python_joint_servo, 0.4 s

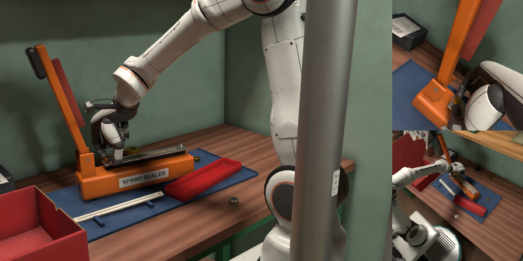R joints -11 6 117 -28 23 24, 636 104 97, 3 -1 -100, 100 -1 3, 6, tips 25 47 154, 27 84 156, 9 64 89, -14 61 80, -31 59 73. Torso joints 459. Camera -309 541 507, 75 -59 -30, -62 -78 -1
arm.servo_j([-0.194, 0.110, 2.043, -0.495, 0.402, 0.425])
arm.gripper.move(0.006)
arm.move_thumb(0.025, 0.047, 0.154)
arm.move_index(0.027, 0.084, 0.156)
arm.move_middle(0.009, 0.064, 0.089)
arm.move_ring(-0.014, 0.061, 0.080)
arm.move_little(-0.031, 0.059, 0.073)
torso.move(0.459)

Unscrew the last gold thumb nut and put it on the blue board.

arm.servo_j([-0.156, 0.111, 2.042, -0.222, 0.365, 0.078])
arm.gripper.move(0.000)
arm.move_thumb(0.026, 0.061, 0.148)
arm.move_index(0.029, 0.071, 0.149)
arm.move_ring(-0.015, 0.062, 0.079)
arm.move_little(-0.030, 0.059, 0.073)
